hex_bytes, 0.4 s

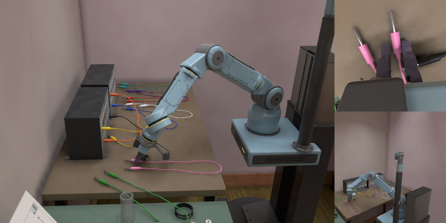R -108 731 1101, -42 91 4, 10 0 100, 17. Base. Camera 748, 1 43 90, 100 -1 0

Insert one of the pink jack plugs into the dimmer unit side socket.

80182981D800800800FE3800800800
